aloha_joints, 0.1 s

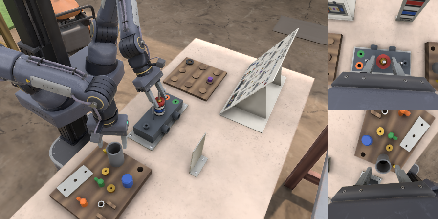R joints 24 30 37 85 -38 78 -100, 501 -259 132, 0 -1 -100, -86 -51 0, 66. L joints -34 33 2 99 -52 44 -112, 510 -3 121, 50 0 -87, 0 -100 0, 45. Torso joints 436. Base. Camera 890 -570 806, -36 57 -73, 84 54 1
[-0.600, 0.584, 0.033, 1.736, -0.906, 0.771, -1.951, 0.41, 0.413, 0.518, 0.651, 1.476, -0.672, 1.367, -1.739, 0.60, 0.436, 0.000, 0.000, 0.000]

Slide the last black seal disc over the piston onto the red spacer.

[-0.614, 0.553, 0.042, 1.753, -0.895, 0.795, -1.950, 0.41, 0.414, 0.518, 0.652, 1.477, -0.671, 1.367, -1.739, 0.60, 0.436, 0.000, 0.000, 0.000]
